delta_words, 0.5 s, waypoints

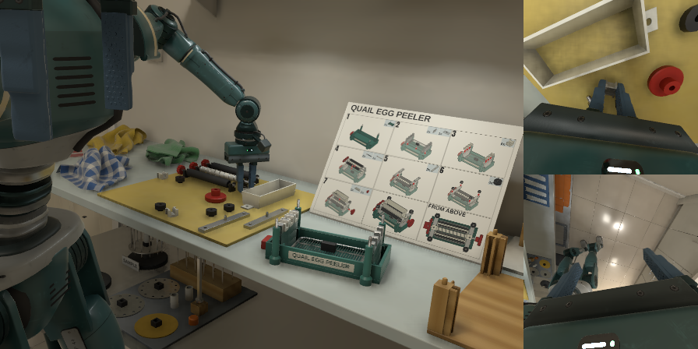R -123 61 358, 0 100 0, -16 0 -99, 110. L -26 424 1307, 0 100 0, -95 0 -32, 19. Base. Camera 1304, 1 28 96, 100 -4 0

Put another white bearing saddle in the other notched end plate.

R right 0 L right 6 up 33 near 8 cw 1 close 19 B500500500
